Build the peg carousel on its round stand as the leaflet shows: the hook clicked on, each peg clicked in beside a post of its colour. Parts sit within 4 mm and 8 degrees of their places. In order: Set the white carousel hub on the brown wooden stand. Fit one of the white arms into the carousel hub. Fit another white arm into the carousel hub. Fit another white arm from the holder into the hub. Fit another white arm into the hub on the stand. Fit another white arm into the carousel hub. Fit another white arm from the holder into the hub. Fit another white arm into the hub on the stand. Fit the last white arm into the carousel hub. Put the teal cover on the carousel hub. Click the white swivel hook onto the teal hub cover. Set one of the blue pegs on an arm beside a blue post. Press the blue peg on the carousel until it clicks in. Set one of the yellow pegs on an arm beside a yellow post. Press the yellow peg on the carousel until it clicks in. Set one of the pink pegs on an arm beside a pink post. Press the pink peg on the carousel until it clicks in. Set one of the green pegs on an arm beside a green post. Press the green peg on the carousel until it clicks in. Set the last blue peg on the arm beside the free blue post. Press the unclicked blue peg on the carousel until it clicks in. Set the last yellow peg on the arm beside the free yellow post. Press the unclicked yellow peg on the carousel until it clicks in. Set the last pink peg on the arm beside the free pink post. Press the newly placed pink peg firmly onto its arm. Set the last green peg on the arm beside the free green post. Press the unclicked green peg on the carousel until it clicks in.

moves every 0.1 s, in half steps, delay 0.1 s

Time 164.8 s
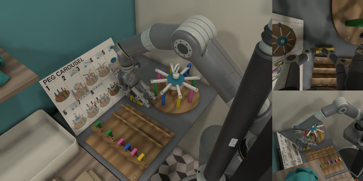C545 R488702443506600495582492443020t500480674i530625657m500524679r470625656e539581383

Rt500494501m500500499
hold
Rt500497501
hold
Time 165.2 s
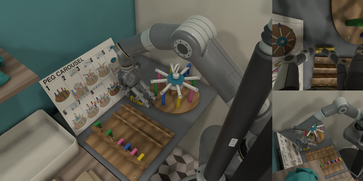C545 R488702443506600495581492442027t500474675i530625657m500525678r470625656e539581383

Rt500499501
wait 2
R500480500r500501499
R500460500
R501454498
R503462499
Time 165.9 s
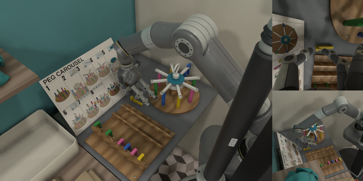C545 R488697443506600495581492442028t500473676i530625657m500525678r470626655e540579382

R500478500
R500492500
hold
hold
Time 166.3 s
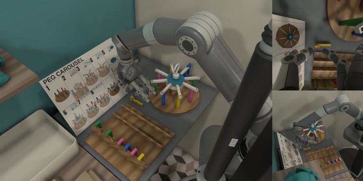C545 R488692443506600495581492442028t500473676i530625657m500525678r470626655e542577381

Ri500494505r500487511
Ri500485512r500483513
Ri500489509r500483513
Ri500488508r500482511
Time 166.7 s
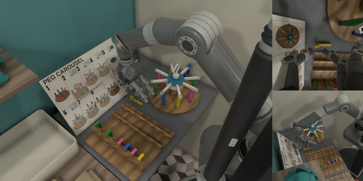C545 R488692443506600495581492442028t500473676i530613667m500525678r470613666e542577381

Ri500481511r500481510
Ri500481510r500481509
Ri500481509r500480508
Ri500480508r500480507
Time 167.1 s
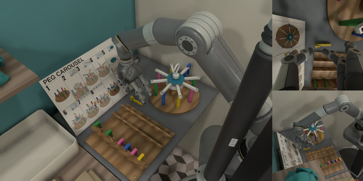C545 R488692443506600495581492442028t500473676i530593678m500525678r470591678e542577381

Ri500480507r500480506
Ri500479505r500479504
Ri500479504r500479503
Ri500482503r500479502
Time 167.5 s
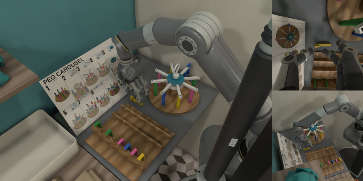C545 R488692443506600495581492442028t500473676i530568686m500525678r470566685e542577381

Ri500508496r500507496
Ri500506497r500493499
Ri500488500r500480499
Ri500479501r500480500
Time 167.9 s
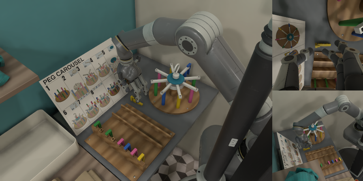C545 R488692443506600495581492442028t500473676i530565685m500525678r470556684e542577381

Ri500479501r500481498
Ri500487499r500488497
Ri500490498r500489497
Ri500492498r500491497
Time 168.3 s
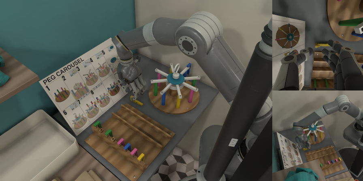C545 R488692443506600495581492442028t500473676i530541686m500525678r470532682e542577381

Ri500493498r500493497
Ri500493497r500495497
Ri500494497
Ri500494497
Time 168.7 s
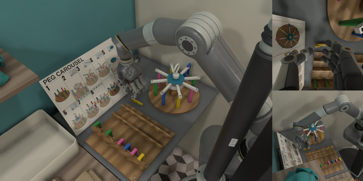C545 R488692443506600495581492442029t500473676i530531683m500525678r470523678e542577381

Ri500494497
R500498500500496500500t500504500i500492496m500496500r500498500
R499498502500484500500t500504499i500492497m500498500r500499500
R499498502501468503500t500512496i500490497m500494498r500494498
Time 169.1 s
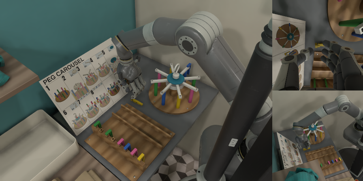C545 R488692443507600495583492444025t500475676i530523679m500523678r470522678e542577381

R500500500500446504500t500503499i500498499m500498499r500499499
R500500500500428504500t500510497i500495499m500494499r500495499
R500502500502416504500t500499501i500501501m500501501r500501501
R500502500501412503500t500505499i500498500m500498500r500497500
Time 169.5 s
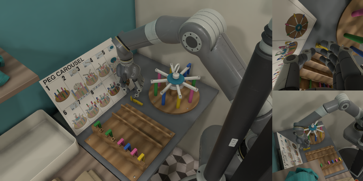C545 R488692443505600498599494486012t500483673i530517677m500519677r470518677e544576383

R500502500502410501500t500494502i500504501m500502501r500503501
R500506500502412501500t500494502
R501506498502418501500
R501504498503424499500
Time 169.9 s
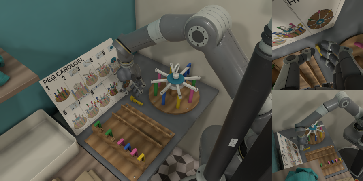C545 R487693443504600503585495552018t500479675i530520678m500520678r470520678e548574385

R501502498501442498500
R500502500500460500500
R500500500500480500500
hold
